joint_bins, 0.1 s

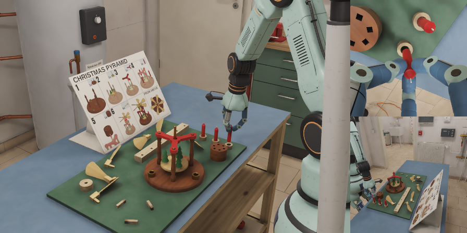R joints 32 19 122 11 26 49, 350 -224 100, 10 -5 -99, 1 -100 5, 8, tips 0 -11 146, 11 6 146, -11 7 146. Torso joints 274. Base. Camera -161 903 738, 50 -75 -44, -83 -56 2

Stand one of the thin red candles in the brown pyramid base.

126 124 131 127 129 128 0 128 128 128 128 128 128 128 128 128 128 128 128 128
